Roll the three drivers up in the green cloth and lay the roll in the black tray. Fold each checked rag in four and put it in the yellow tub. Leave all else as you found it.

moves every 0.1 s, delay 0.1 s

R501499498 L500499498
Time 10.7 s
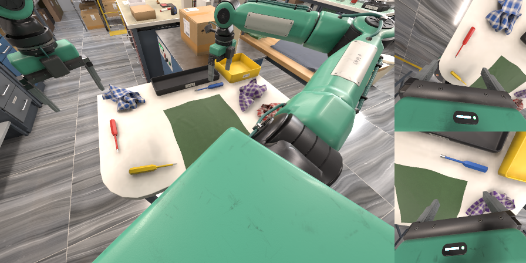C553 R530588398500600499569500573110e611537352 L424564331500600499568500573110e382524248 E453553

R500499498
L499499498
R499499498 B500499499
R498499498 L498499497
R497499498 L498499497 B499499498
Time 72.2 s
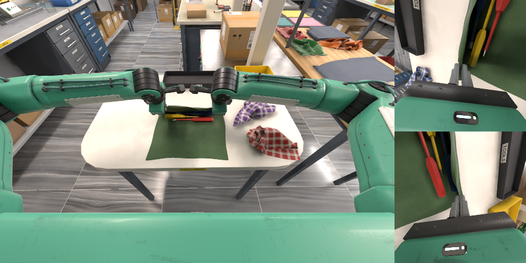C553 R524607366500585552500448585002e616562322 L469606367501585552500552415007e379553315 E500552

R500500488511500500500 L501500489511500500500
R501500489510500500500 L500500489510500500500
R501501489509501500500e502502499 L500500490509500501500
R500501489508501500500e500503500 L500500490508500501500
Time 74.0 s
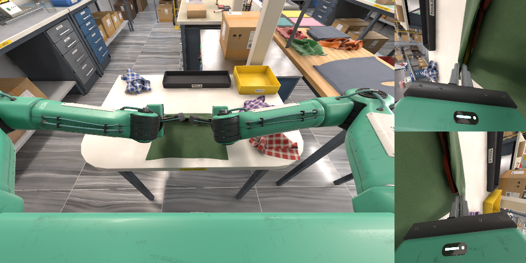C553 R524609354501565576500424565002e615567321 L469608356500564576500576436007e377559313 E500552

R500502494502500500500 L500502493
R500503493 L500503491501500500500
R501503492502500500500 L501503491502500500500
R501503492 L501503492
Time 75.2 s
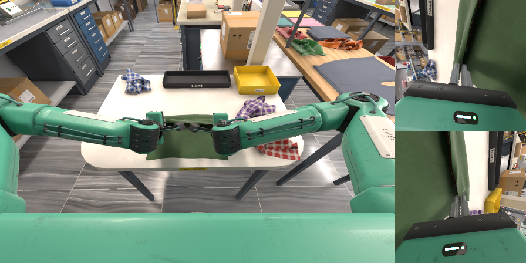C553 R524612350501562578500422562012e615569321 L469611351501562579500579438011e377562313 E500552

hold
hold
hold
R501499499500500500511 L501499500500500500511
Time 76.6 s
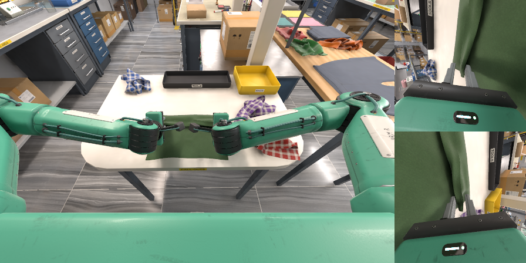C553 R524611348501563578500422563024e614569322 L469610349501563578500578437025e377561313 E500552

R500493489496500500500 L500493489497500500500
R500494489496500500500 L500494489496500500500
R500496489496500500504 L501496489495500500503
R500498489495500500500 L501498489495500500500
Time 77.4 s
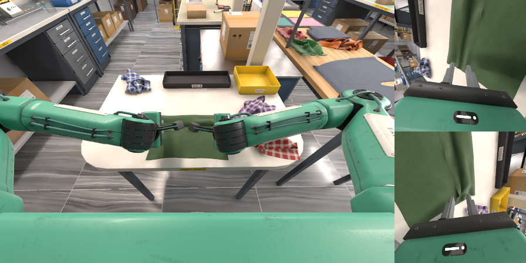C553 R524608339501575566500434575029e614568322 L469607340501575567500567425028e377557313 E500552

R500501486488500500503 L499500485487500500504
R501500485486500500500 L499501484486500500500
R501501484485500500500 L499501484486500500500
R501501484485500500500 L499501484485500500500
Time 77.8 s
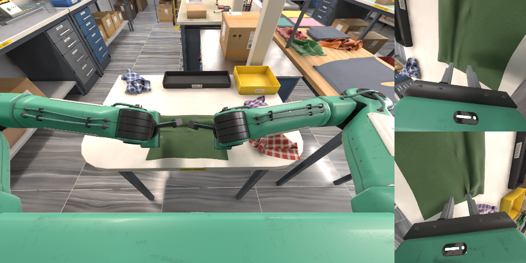C553 R524609333501586551500449586032e615567322 L469608334501586551500551414032e375555312 E500552

R500501485485500500500 L499501484485500500500
R500500485485500500500 L499501485485500500500
R501500485485500500504 L499500485485500500504
R501500486485500500500 L499500485485500500500
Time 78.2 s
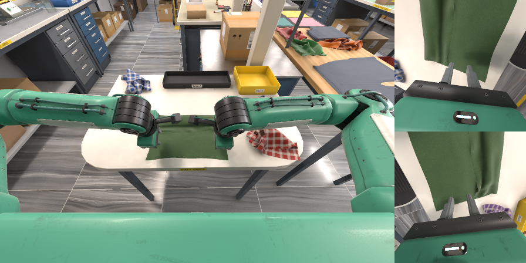C553 R524609327501595530500469595032e615568321 L468608328500595530499530405032e375554311 E500552

R501500487486500500500 L499500486486500500504
R501500488488500500500 L499500487488500500500
R500499489489500500503 L500500488489500500500
R500499490490500500500 L500499490490500500500
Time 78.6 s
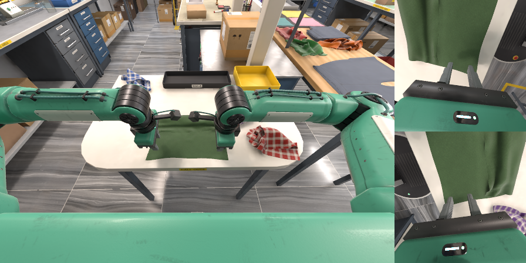C553 R524610322500599511500489599039e616569321 L467609322500599511499511401037e374555311 E500552

R500499492492500500500 L500499492492500500503
R501499494495500500500 L499500494495500500500
R501500496497500500500 L499500496497500500500
L500499498
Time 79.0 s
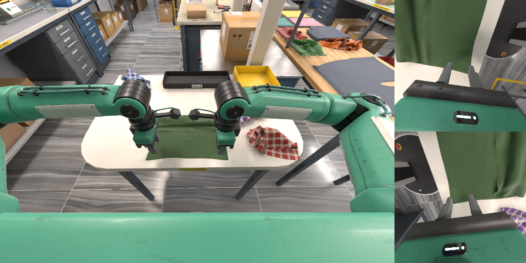C553 R524610319500600501500499600039e616570321 L467609319500600501499501400040e374555311 E500552

R500499499
R500499499
hold
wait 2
R500501499 L500501498
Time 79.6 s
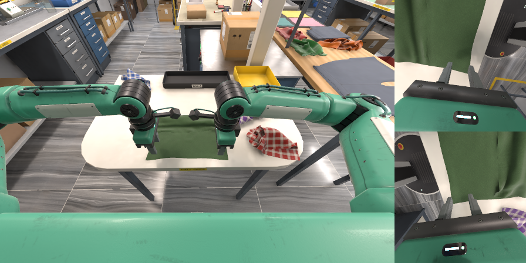C553 R524610319500600500500500600039e616570321 L467609319500600500499500400040e374555311 E500552

R500503499 L500504498
R500506500 L500507498
R500509500 L501508498
R500510499 L501509497
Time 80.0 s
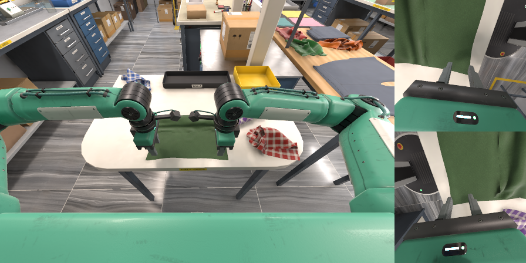C553 R524612319500600500500500600039e616572320 L467611319500600500500500400040e374557311 E500552

R500510499 L501510497500500500497
R500510499 L500510498e501504500
R500509500 L500509499e500502500
R500507500 L500506499
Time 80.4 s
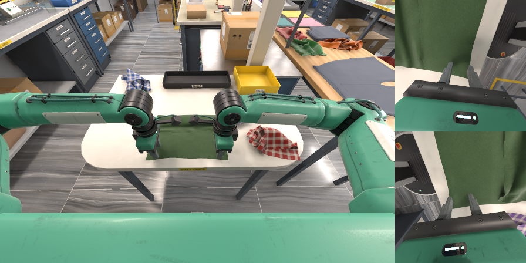C553 R524617319500600500500500600039e616574320 L467616318500600500500500400037e374558311 E500552

R500505499 L500505499
R500503499 L500504499
R500503499500500500497 L500503499
hold
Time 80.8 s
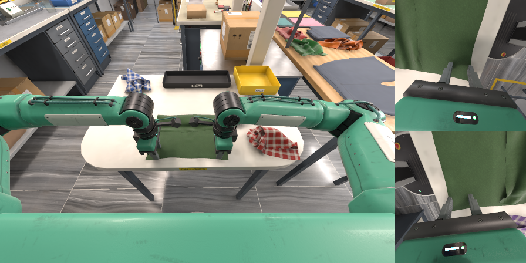C553 R524618320500600500500500600039e616575320 L467617318500600500500500400037e374559311 E500552

hold
hold
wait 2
R500503500500500500496 L501501500500500500496
R500503501500500500490 L500501501500500500490
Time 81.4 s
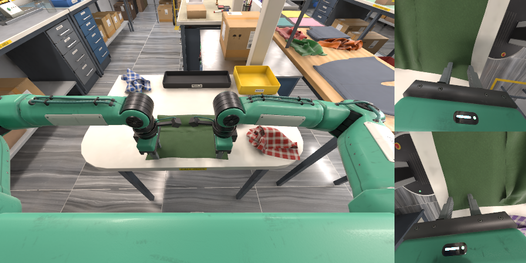C553 R524618320500600500500500600033e616575320 L467617319500600500500500400036e374559311 E500552

L500501502
R501503501500500500497 L500501502500500500496
R501503502 L500501502
R501503502500500500495 L500501502501500500494
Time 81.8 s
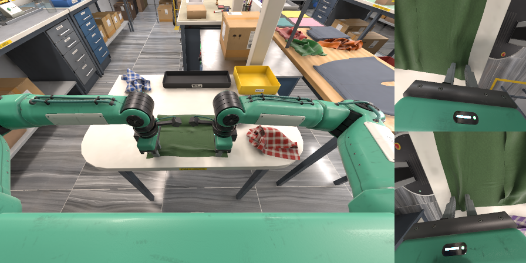C553 R524618320500600500500500600023e616575320 L467617319500600499499499400023e374559311 E500552

R501503502 L500501502
R500503502500501500495 L501501502500500500496
R500503502 L501502502
R501503502500500500496 L500502502500500500496
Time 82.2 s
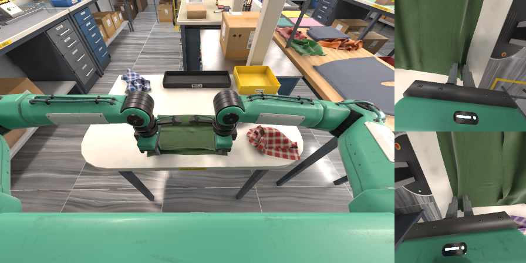C553 R524618321500600500501500600014e616575320 L467617320500600499499499400014e374559311 E500552

R501503502 L500502502
R501503502500500500497 L500502502501500500497
R500503502 L500502502
R501503502500500500495 L500502502500500500495
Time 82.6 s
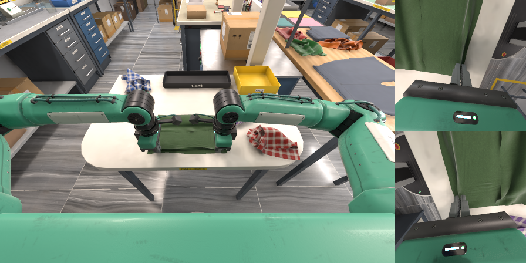C553 R524618322500600500501500600004e616575320 L467617321500600500499500400003e374559311 E500552

R501503502 L500502502
L500502502
R500503501
hold
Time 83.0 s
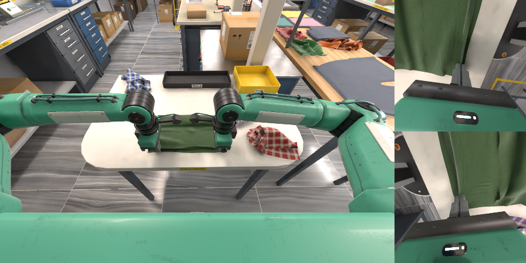C553 R524618323500600499500501600002e616575320 L467617322500600500499500400002e375559311 E500552

hold
hold
R501500500 L500499500
R501497501 L500496501
R501491501 L500490501
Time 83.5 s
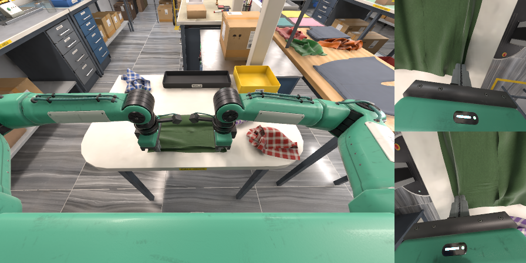C553 R524617323500600499500501600002e616575319 L467617322500600500499500400002e374559311 E500552

R500486501 L501485501
R500484501 L501483502e503488502
R500485502 L501484503
R500485504 L501485504
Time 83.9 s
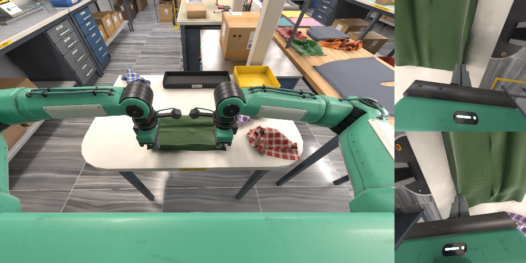C553 R524613324500600499500501600002e616572320 L467612323500600500499500400002e375556311 E500552

R500485506499500500500 L501485506499500500500
R500484510498500500500 L501484510498500500500
R501485511497500500500e499483503 L501483512497500500500
R501485513496500500500e501476503 L501483514496500500500
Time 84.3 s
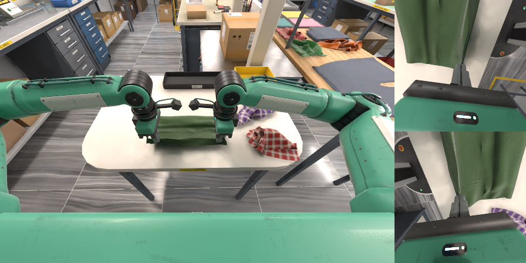C553 R524607328500600497500503600002e615567321 L468605327500600497499497400002e376553312 E500552

R501485514496500500500e498482503 L501484515496500500500
R500486515496500500500e497491503 L501486516496500500500
R500488515495500500500e496495503 L501488516495500501500
R500490517495500500500e493493504 L501489517495500500500
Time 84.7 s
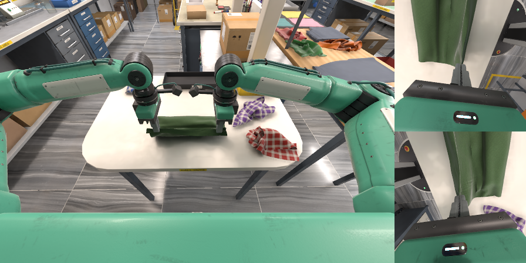C553 R524601335500599490500510599002e614562323 L468599334500599490499490401002e379551314 E500552

R500491518495500500500e494488504 L501491519495500500500
R500492520494500500500e494485504 L500491521494500500500
R500492522494500500500e491489505 L500491523494500500500
R500493521494500500500e491493505 L501493523494500500500
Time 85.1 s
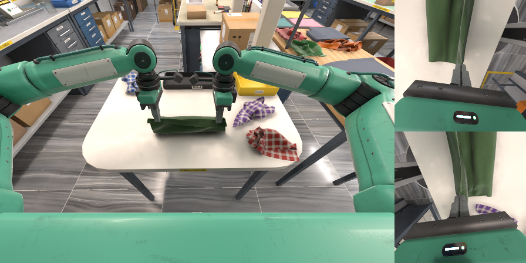C553 R524598344500598481500519598002e612557324 L468596344500598481499481402002e383550317 E500552

R500494519495500500500 L501494520494500500500
R500494515496500500500 L501494515496500500500
R501496509497500500500e494494503 L500496509498500501500
Re498494501 L500498504
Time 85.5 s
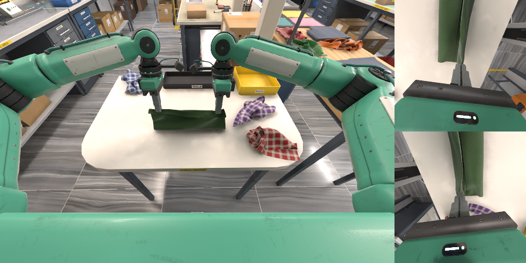C553 R524595350500597474500526597002e608554326 L469593350500597474499474403002e387549320 E500552

R500499500 L500499500500500500500
hold
hold
hold
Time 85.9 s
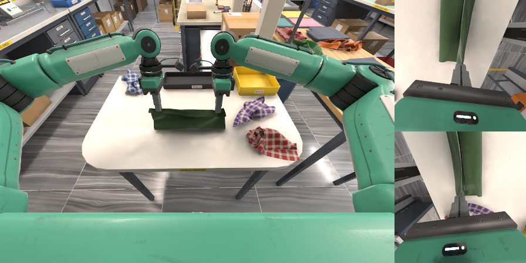C553 R524596351500597474500526597002e608553326 L469593351500597474499474403002e387549320 E500552

L501499499
hold
L501499500499500500500
R500500503498500500500 L500501503498500500500
R500502508496500500500 L500503507497500500500
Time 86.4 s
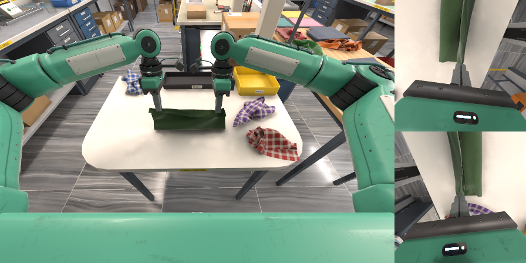C553 R524596351500597474500526597002e608553326 L469593351500596473499474404002e388549321 E500552

R500505513494500500500e490497505 L500505514495500500500
R500506517493500500500 L500506519493500500500
R501507521492500500500e483496507 L500508522491500500500e520496511
R500509521491500500500e480500508 L500510523490500500500e523494512
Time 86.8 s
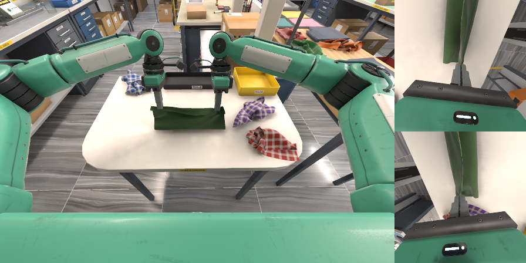C553 R524599358500593464500536593002e603553328 L469596358500594465499465406002e394550324 E500552

R500508520491501500500e479499507 L500509522491500500500e524500512
R500509517491500500500e477499507 L501510518492500501500e524501511
R500509514492500500500e478500507 L500511515492500501500e525499511
R501510512492500500500e479501507 L500511514492500500500e525501510
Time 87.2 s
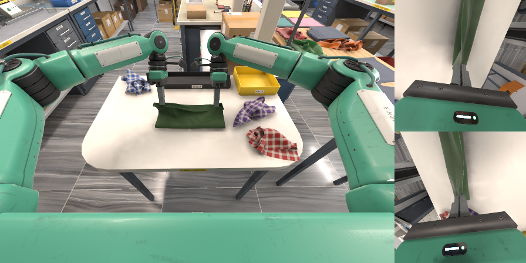C553 R524602366500588452500548588002e594552331 L469600367500588452499452412002e403549328 E500552

R501512511492500500500e477502506 L500513513492500500500e526505510
R500513510492500500500e475506506 L500514511492500500500e527505510
R500512508493500500500 L500513509493500500500e524509508
R500511506494500500500 L500512507494500500500e523512507
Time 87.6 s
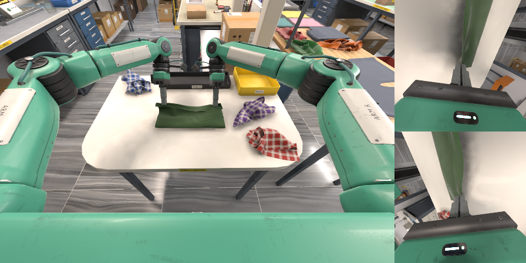C553 R524608371499581441500559581002e586554333 L469607373500581442499442419002e413551332 E500552

R500510504495500500500 L500511505495500500500
R500509503496500500500 L500509504496500500500
R500507503497500500500 L500507503496500500500
R500507502497500500500 L500507502496500501500
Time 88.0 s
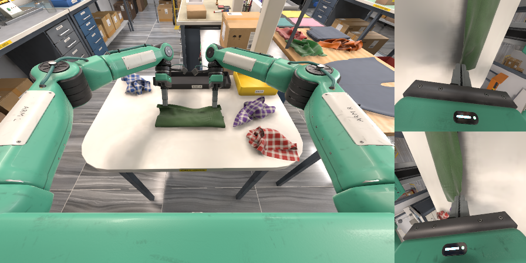C553 R524612373499576436500564576002e580558334 L469611376500577436499436423002e419555333 E500552

R500505501497500499500 L500505501
R501504500 L500503500499500500500
hold
hold
